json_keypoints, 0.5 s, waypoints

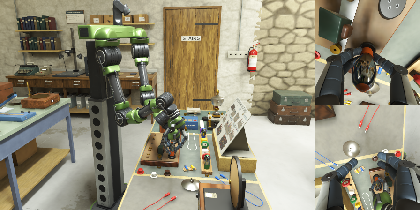R 547 -378 243, -4 -11 -99, -99 -14 6, 47, tips 0 -32 145, 12 31 146, -12 31 147. L 466 -161 81, -2 -4 -100, 83 55 -4, 22, tips 0 19 144, 12 -20 146, -12 -20 146. Base. Camera 882 -1483 801, -35 89 -29, 93 36 -1
{"right": {"points": [551.6, -364.1, 362.5, 579.8, -373.3, 241.6, 513.8, -382.3, 245.2], "thumb": [0.0, -32.5, 145.5], "index": [11.5, 31.4, 146.4], "middle": [-11.5, 31.2, 146.6]}, "left": {"points": [468.2, -156.9, 201.2, 483.1, -149.9, 80.5, 448.3, -173.0, 82.1], "thumb": [0.0, 18.7, 143.8], "index": [11.5, -20.0, 145.6], "middle": [-11.5, -20.5, 146.1]}, "base": [0.0, 0.0, 0.000]}

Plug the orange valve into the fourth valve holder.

{"right": {"points": [552.5, -364.9, 361.8, 580.7, -374.0, 240.8, 514.7, -383.1, 244.6], "thumb": [0.0, -32.4, 145.5], "index": [11.5, 31.6, 146.4], "middle": [-11.5, 31.6, 146.7]}, "left": {"points": [467.8, -157.1, 182.5, 476.1, -154.3, 62.1, 454.0, -168.9, 63.1], "thumb": [0.0, -7.4, 131.8], "index": [11.5, 2.4, 136.8], "middle": [-11.5, 4.5, 134.2]}, "base": [0.0, 0.1, 0.000]}
